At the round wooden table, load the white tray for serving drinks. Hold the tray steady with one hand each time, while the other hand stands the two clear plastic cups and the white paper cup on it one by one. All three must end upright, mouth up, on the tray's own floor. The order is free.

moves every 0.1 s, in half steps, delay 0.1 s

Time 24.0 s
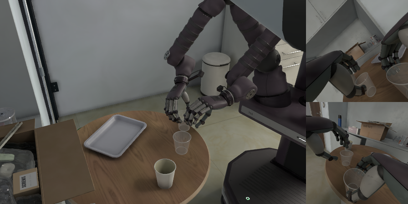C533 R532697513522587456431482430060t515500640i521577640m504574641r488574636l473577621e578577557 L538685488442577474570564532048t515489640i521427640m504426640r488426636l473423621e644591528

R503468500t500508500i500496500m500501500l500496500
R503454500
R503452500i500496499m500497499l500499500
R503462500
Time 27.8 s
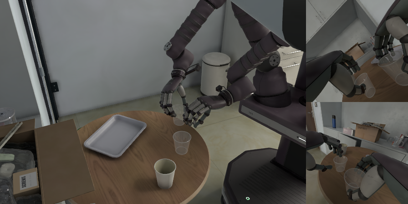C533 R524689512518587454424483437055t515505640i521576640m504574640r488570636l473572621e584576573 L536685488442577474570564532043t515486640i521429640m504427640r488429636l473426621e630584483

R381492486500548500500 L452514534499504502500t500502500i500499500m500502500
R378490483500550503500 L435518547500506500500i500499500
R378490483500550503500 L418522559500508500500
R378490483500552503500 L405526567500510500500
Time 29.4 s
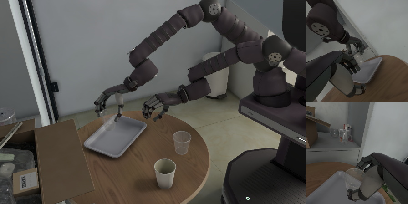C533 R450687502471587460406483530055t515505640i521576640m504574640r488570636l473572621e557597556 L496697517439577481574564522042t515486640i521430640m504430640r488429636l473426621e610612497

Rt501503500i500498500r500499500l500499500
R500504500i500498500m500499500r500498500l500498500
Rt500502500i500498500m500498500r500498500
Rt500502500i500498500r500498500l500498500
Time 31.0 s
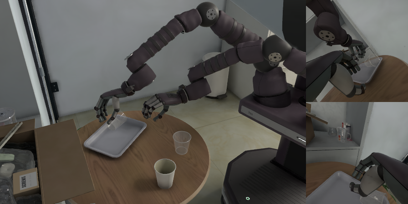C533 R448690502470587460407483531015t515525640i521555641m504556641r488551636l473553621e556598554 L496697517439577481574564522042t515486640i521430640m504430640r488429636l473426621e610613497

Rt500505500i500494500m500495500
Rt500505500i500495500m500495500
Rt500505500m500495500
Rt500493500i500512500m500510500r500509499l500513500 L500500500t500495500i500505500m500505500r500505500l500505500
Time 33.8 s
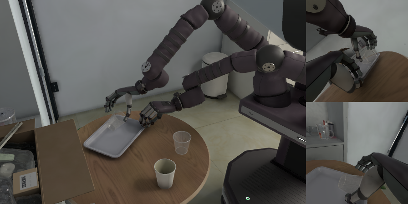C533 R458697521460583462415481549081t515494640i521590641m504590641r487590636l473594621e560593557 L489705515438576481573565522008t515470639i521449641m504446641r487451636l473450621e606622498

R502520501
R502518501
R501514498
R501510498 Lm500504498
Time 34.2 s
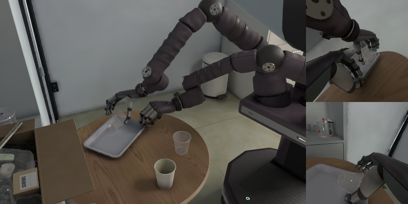C533 R458701521460583462415481549081t515494640i521590641m504590641r487590636l473594621e559594556 L489705515438576481573565522008t515470639i521449641m504446641r487451636l473450621e606622498

hold
hold
R503500500
hold
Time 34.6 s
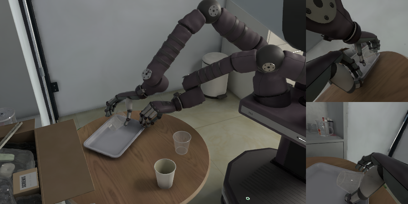C533 R458702521460583462415481549081t515494640i521590641m504590641r487590636l473594621e558595556 L489705515438576481573565522008t515470639i521449641m504446641r487451636l473450621e606622498

hold
R504496498500504500500t500501500i500498500m500498500r500498500l500498500 L506506499
R506496495500506500500t500504500i500496500m500495500r500495500l500495500 L506504499
R508494493i500496500m500495500r500495500l500495500
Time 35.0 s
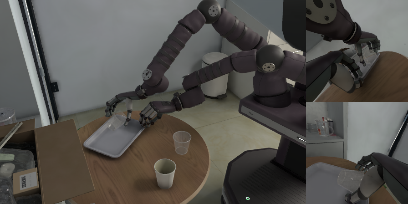C533 R458702521460583462415481549080t515494640i521589641m504590641r487590636l473593621e558596556 L489705515438576481573565522008t515470639i521449641m504446641r487451636l473450621e606622498

R509494492t500504500i500495500m500495500r500495500l500495500
R506496495t500504500i500495500m500495500r500495500l500495500
Ri500495500m500495500r500495500l500495500
R503500500t500504500i500495500m500495500r500495500l500495500
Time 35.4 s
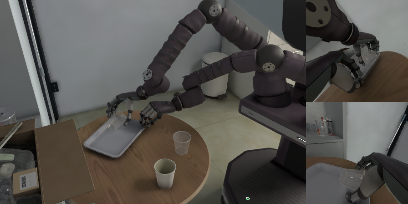C533 R459702520459583463416481551067t515500640i521582641m504582641r487582636l473585621e558595555 L490705515438577481573564522008t515470639i521449641m504446641r487451636l473450621e606622498

Ri500495500m500495500r500495500l500495500
Rt500503500i500494500m500495500r500495500l500495500
Rt499504500i500494500m500495500r500495500l500495500
Rt499499500i500494500m500500499r500495500l500495500
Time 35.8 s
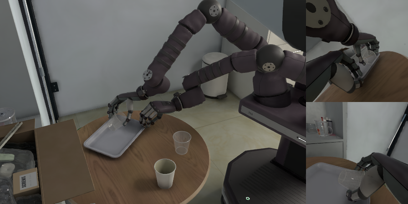C533 R459702520459583463416481551058t516503640i521576641m504577641r487576636l473578621e558595555 L490705515438577481573564522008t515470639i521449641m504446641r487451636l473450621e606622498

R503494500t500503500i500499499m500499499r500495500l500495500
R501480498t500505500i500499499r500499500
R501464496502500501500
R497456490509496502500
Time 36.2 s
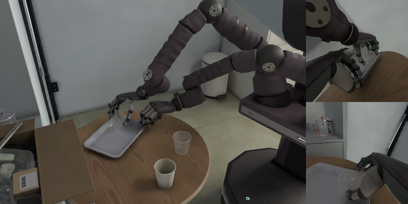C533 R459702520459584463416481551056t516504640i521574641m504576640r487573636l473573621e559595555 L490705515438577481573564522008t515470639i521449641m504447641r487451636l473450621e606622498

R495462486517490500500i500498500
R493474482528482499500m500498500
R493484482536478499500i500497500 L503504500m500505497r500500501
R494488481540474500500
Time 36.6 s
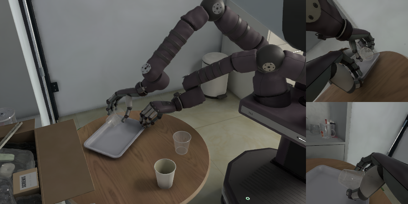C533 R458696518461587470413476544055t516505640i521575641m504576640r487574636l473573621e561592553 L490705515438577481573564522008t515470639i521449641m504447640r487451636l473450621e606622498

R494492478543474500500
R492492477543472500500
R494494475543472500500
R492494477542474501500 Lr501501500
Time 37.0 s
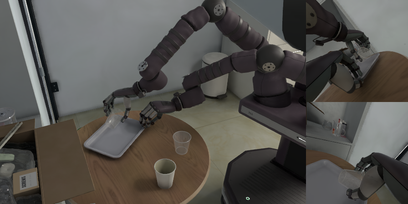C533 R457695515465592485408469525054t516505640i521574641m504575640r487574636l473573621e561593549 L489705515438577481573564522008t515471639i521449641m504447640r487451636l473450621e606622498

R494496475542474501500
R492496474544474501500
R493496472544472501500
R494494475544474501500
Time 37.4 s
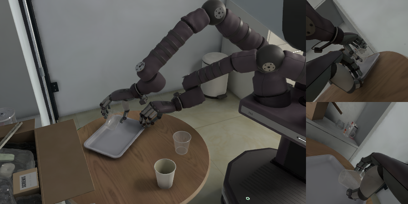C533 R455695512465594502406465503054t516506640i521574641m504575640r487574636l473573621e560594544 L489705515438577481573564522008t515471639i521449641m504447640r488450636l473450621e606622498

R494496475543474500500
R494496475543474500500
R494498478543474500500
R495498476543472500500
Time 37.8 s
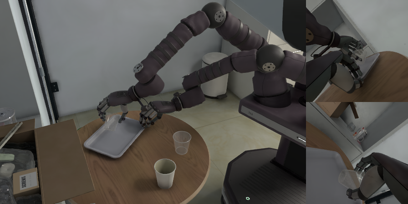C533 R454695509464591519407467481054t516506640i521574641m504575640r487574636l473573621e560596540 L489705515438577481573564522008t515471639i521449641m504447640r488450636l473450621e606622498

R494496475542472501500
R494498475542472501500
R495500476542474501500
R495498476543474500500
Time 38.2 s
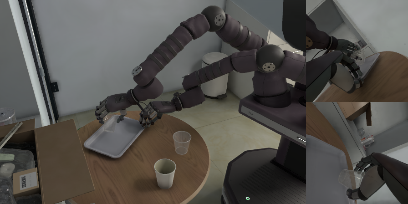C533 R452695507461586532411473463054t516506640i521574641m504575640r487574636l473573621e559598537 L489705515438577481573564522008t515471639i521449641m504447640r488450636l473450621e606622498

R495498476543474500500
R495498476543474500500
R496500479540474500500
R497500480537476500500
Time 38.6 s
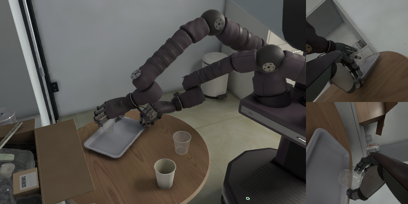C533 R451694504455577546418484445054t516506640i521574641m504575640r487574636l473573621e558600534 L489705515438577481573564522008t515471639i521449641m504447640r488450636l473450621e606622498

R498500483532480501500
R498498486527484500500
R498498489522488501500
R500498493513492500500t498502500i500499500r501499499
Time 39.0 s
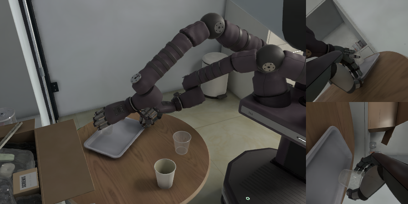C533 R450694501449567554425496434054t516506640i521574641m504575640r487574636l473573621e557603531 L489705515438577481573564522008t515471639i521449641m504447640r488450636l473450621e606622498

hold
hold
Rt500502499
Rr499500500
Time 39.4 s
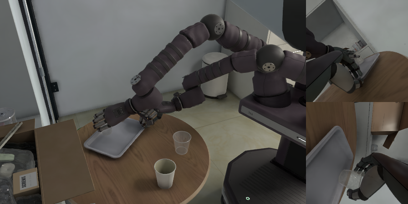C533 R449694501447564556427500431054t515506640i521574641m504575640r488574635l473573621e557603530 L489705515438576481573564522008t515471639i521449641m504447640r488450636l473450621e606622498

Rt500505499i500495499m500496499l500496500
R503502500
R503510500t500504500
R503516500
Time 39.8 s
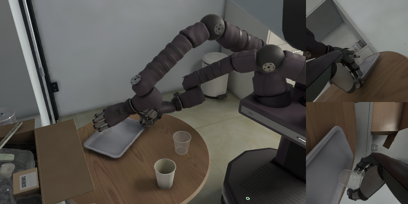C533 R449694501447564556427500431052t515507640i521573641m504575640r487574636l473569621e557604530 L489705515438577481573564522008t515471639i521449641m504447640r488450636l473450621e606622498

R503520500
R502520501
R502516501502500501500
R500512500
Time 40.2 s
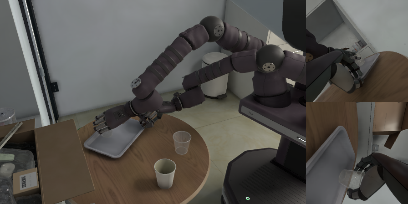C533 R450698501447564556427500431052t515507640i521573641m504574640r487574636l473569621e556605529 L489705515438577481573564522008t515471639i521449641m504447640r488450636l473450621e606622498

hold
hold
R503498500
hold
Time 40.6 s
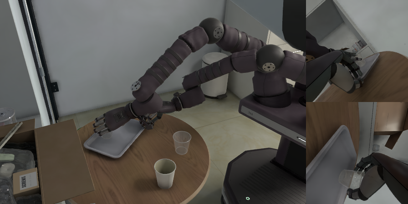C533 R449699501447564556427500431052t515507640i521573641m504574640r487574636l473569621e556606528 L489705515438577481573564522008t515471639i521449641m504447640r488450636l473450621e606622498

hold
R503500500t500502500i500498500m500498500
Rt499500500i500499500m500499500
R503500502t500498500i500502500m500502500r500502500l500502500 Lt501493498i499503498m501504498r500502499
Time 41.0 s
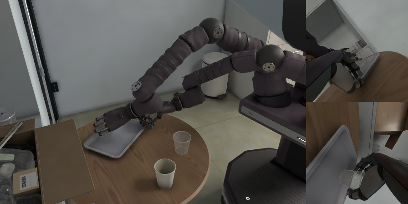C533 R449699501447564556427500431052t515507640i521573641m504574640r487574636l473569621e556606528 L489705515438576481573564522008t515471639i521449641m504447640r488450636l473450621e606622498

R503498502t501496500i500504500m500504500r500505500l500505500
R503488502t501490500i500513500m500511500r500511500l500514500
R504470501t500480499i500523499m500521500r500518501l500527501
R503448500i500520499m500519500r500518500
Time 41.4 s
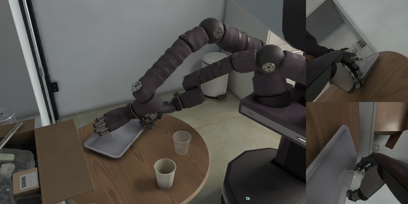C533 R450699501447564556427500431070t515498640i521583641m504583641r487583636l473580621e557605529 L489705515439577481573564522008t515471639i520449640m504448640r488450636l473450621e606622498

R503430500m500511500r500513500l500512499
R503424500t500498500i500503500l500506499
R503428500
R503448500
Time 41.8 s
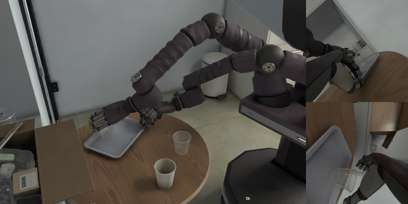C533 R450690501447564556427500431099t515485639i521599640m504598641r487599636l473599621e558601531 L489705515439577481573564522008t515471639i520449640m504448640r488450636l473450621e606622498

hold
hold
hold
hold
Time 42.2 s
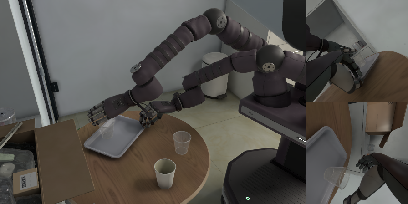C533 R450684501447564556427500431099t515485639i521599640m504598641r487599636l473602621e559599534 L489705515439577481573564522008t515471639i520449640m504448640r488450636l473450621e606622498

hold
R506496499497500500500 L507504500t501496500i500501500m500502500r500501500
R512496497494502498500 L509504502t501500500i500501500m500501500r500501500
R522494494490504497500 L510504503t500502500i500498500m500498500r500498500l500498500
R534494491484506495500 L512502504t500504499i500496499m500496499r500496500l500495500
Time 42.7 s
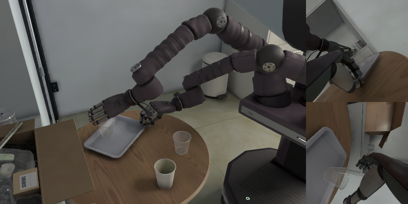C533 R450684501448565555427499432099t515485639i521599640m504598641r487599636l473602621e560598534 L490705515439577481573564522009t515471640i520448641m504447640r487450636l473450621e606622498

R552492487475510494500 L519502504t500510500i500489500m500490500r500489500l500483500
R568488483466514492500 L525496506t500517500i500478499m500487499r499473500l500479500
R577486480460518493500 L527476508t500517500i500482500m500483500r500479499l500484500
R583488479457520490500 L532460507t499517501i500492501m500490501r500490499l500490500
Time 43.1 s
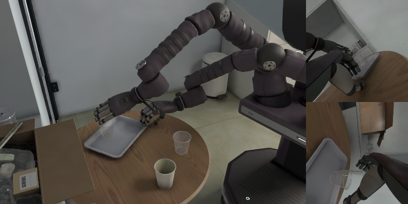C533 R459683498453574548423492436099t515485639i521599640m504598641r487599636l473602621e562594537 L492705516439577481574564522033t516479639i520429640m504434639r487429636l473431621e606621498

R586490479457520490500 L553452500500498500500t499514501i500500501l500495500
R586488479456520489500 L576450489500494500500t500505500l500497500
R586488479456520489500 L602460477500492500500t500498500
R586490479456520489500 L617474467500488500500t500495500
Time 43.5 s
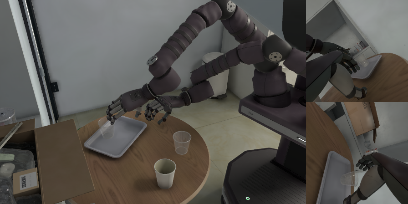C533 R472683494461586533416482448099t515485639i521599640m504598641r487599636l473602621e568587541 L501699516439577481573564523053t515494639i520426641m504426641r487425635l473424621e610612497

R587490477458518489500 L626484459500488500500
R587492480458518489500 L629488454500486500500
R587492480456520489500 L628488449500486500500
R587492480456520489500 L624490441500486500500
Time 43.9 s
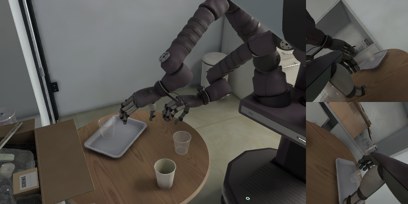C533 R488682489470595513410476464099t515485639i521599640m504598641r487599636l473602621e575580547 L523696509440577477571564529049t515490640i520426641m504426641r487425635l473424621e618598495

R587492480456520489500 L620490430500486500500
R586492482456518489500 L616490422498486499500
R587494480456518489500 L611490415498484499500
R587494480456520489500 L607490410498484499500
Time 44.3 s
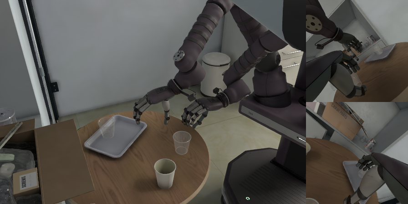C533 R501681485476597491405474480099t515485639i521599640m504598641r487599636l473602621e581576552 L541694497442577472569564534049t515490640i520426641m504426641r487425635l473424621e625590491

R587496480458520489500 L602490407500484500500
R587494480458520489500 L596492405500486500500
R587494480457518490500 L589492407500488500500
R582496484457518490500 L580492413500488500500
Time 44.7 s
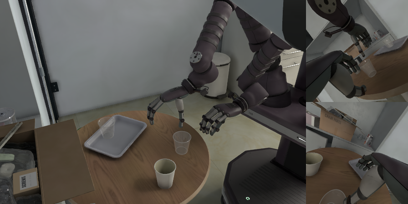C533 R513680481479594474403477494099t515485639i521599640m504598641r487599636l473602621e585573555 L555693484444577468566564539049t515490640i520426641m504426641r487425635l473424621e629586487

R569500484462516491500 L570492423500490500500
R553506490469514492500 L558494436498490499500
R539520492479510494500 L540496457
R528530493
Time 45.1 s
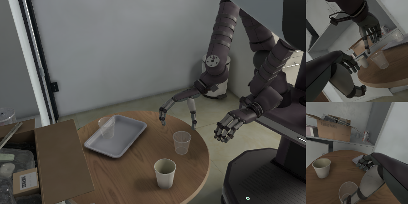C533 R525681478480588456402482508099t515485639i521599640m504598641r487599636l473602621e588572557 L566692471446577465564564542049t515490640i520426641m504426641r487425635l473424621e633581481

R519528494
hold
hold
hold
